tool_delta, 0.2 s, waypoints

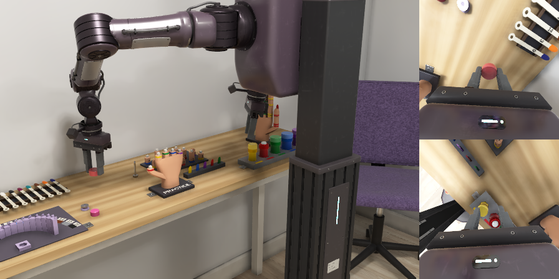R 134 491 1555, -16 99 -1, -9 -1 100, 41. L -362 539 1341, 0 100 1, -89 -1 46, 34. Base. Camera 1364, 0 31 95, 100 1 0

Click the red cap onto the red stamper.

R522543501501504501500 L472477478500500500490 B500501500
